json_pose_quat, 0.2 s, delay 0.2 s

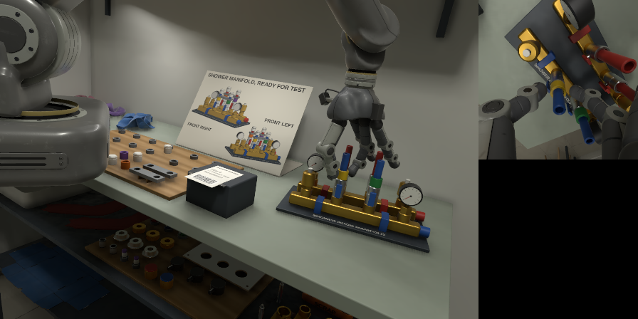R 644 -6 124, 5 1 -100, 99 12 5, 33, tips 0 -29 176, 30 119 162, 0 27 178, -30 123 158. Camera 172 -561 330, 36 88 -30, 93 -34 12
{"arm": {"position": [0.644, -0.006, 0.124], "rotation": [0.015, 0.662, 0.749, 0.018], "gripper": 0.033, "thumb": [0.000, -0.029, 0.176], "index": [0.030, 0.119, 0.162], "middle": [0.000, 0.027, 0.178], "ring": [-0.030, 0.123, 0.158]}}

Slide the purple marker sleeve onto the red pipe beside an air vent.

{"arm": {"position": [0.632, 0.005, 0.173], "rotation": [0.015, 0.656, 0.755, 0.018], "gripper": 0.039, "thumb": [0.000, -0.032, 0.176], "index": [0.030, 0.124, 0.158], "middle": [0.000, 0.030, 0.178], "ring": [-0.030, 0.125, 0.156]}}
